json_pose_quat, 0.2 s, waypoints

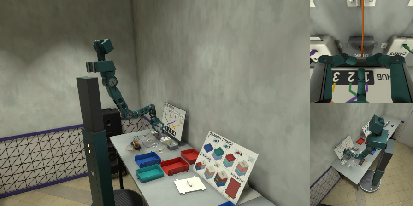R 495 -119 78, 32 -12 -94, 73 66 17, 24, tips 0 -20 136, 18 10 136, -18 10 136. Base. Camera -809 -1590 825, 64 74 -23, 75 -66 -6
{"arm": {"position": [0.495, -0.119, 0.078], "rotation": [0.173, 0.411, 0.895, 0.014], "gripper": 0.024, "thumb": [0.000, -0.020, 0.136], "index": [0.018, 0.010, 0.136], "middle": [-0.018, 0.010, 0.136]}, "base": [0.000, 0.000, 0.000]}

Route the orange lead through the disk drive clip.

{"arm": {"position": [0.495, -0.119, 0.077], "gripper": 0.022, "thumb": [0.000, -0.018, 0.144], "index": [0.013, 0.007, 0.140], "middle": [-0.026, 0.015, 0.143]}}
